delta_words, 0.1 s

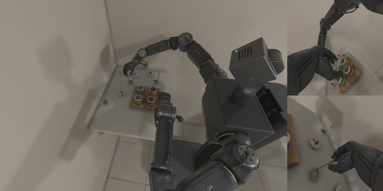R -112 703 803, -21 98 2, -86 -17 -48, 17, tips 13 24 105, 18 53 105, 3 54 105, -10 53 103, -23 58 92. L 108 573 431, -11 92 38, -27 34 -90, 33, tips 13 -17 104, 18 -62 105, 3 -62 106, -10 -62 102, -23 -64 91. Camera 804, 1 77 64, 100 -1 0

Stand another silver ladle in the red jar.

R down 4 away 1 close 10t499505500i500494500m500494500r500494499l500495500 L right 0 open 1t500500500i500500500m500500500r500501500
